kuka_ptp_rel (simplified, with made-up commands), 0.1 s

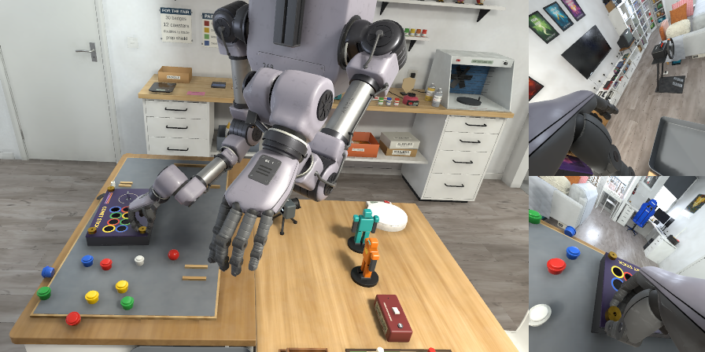R joints -13 -5 86 -43 -65 86, 340 -332 950, 1 1 -100, 32 -95 -1, 18, tips 15 30 124, 22 64 125, 5 63 124, -12 43 55, -28 40 50. L joints 40 -3 105 -3 -108 -1, 589 256 1362, 0 0 -100, -100 0 0, 96, tips 15 12 123, 26 -105 124, 5 -106 125, -16 -106 122, -40 -102 103. Torso joints 747. Base. Camera 959 523 1723, -73 -48 -48, -58 81 7

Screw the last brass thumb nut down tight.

R: PTP_REL {A1 3.53, A2 -0.23, A3 -3.19, A4 1.20, A5 -7.40, A6 8.79}
R: GRIP(3.8)
